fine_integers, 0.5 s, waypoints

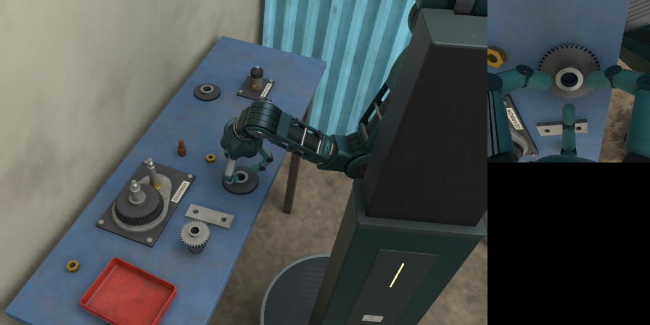R 80 355 36, 0 0 -100, -77 -64 0, 48, tips 0 -32 136, 28 16 137, -28 16 136. Base. Camera -676 301 897, 68 4 -74, 9 -100 3
8019,35532,3612,-28390,13351,39,4765,0,-3205,13600,2815,1625,13679,-2757,1592,13615,0,0,0

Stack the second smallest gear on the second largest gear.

7824,35414,637,-28397,13352,25,4788,0,-3198,13600,2828,1617,13689,-2807,1632,13554,-2,0,1
